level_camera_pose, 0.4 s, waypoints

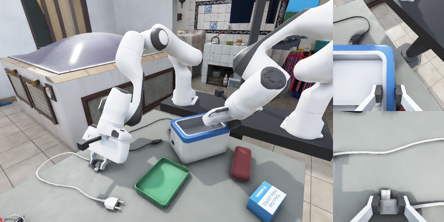R -252 454 462, -30 79 -53, -87 0 49, 29. L 215 356 590, -22 80 56, 93 0 36, 20. Camera 475, 0 46 89, 100 1 0
R437613366470579447413500549029 L554589398478580556593500536020

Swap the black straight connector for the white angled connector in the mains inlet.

R437610366470580449414500551000 L554589398479580556593500536000
